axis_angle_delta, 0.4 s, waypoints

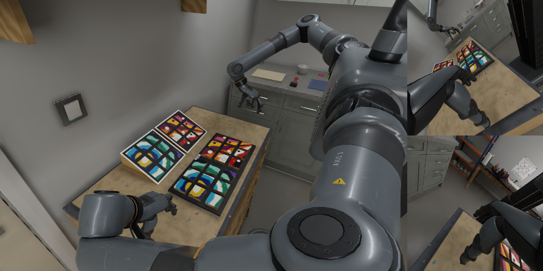R 420 -337 126, 0 -1 -100, -100 -1 0, 91, tips 16 -7 124, 28 100 125, 6 100 125, -13 40 66. L 419 423 123, 1 -1 -100, -1 100 -1, 90, tips 17 7 124, 28 -100 125, 6 -100 124, -13 -41 67. Base. Camera 186 631 645, 37 -71 -60, -88 -48 3

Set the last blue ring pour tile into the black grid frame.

right position: 0.0 0.0 0.0; gripper: 9.0; thumb: 0.0 0.0 0.0; index: 0.0 0.0 0.0; middle: 0.0 0.0 0.0; ring: 0.0 0.0 -0.1
left position: -0.1 0.3 0.0; rotation: 0.81 0.59 -0.03 0.3; thumb: 0.0 -0.1 0.0; index: 0.0 0.1 0.0; middle: 0.0 0.0 0.0; ring: 0.0 0.0 -0.1
base: 0.0 0.0 0.0
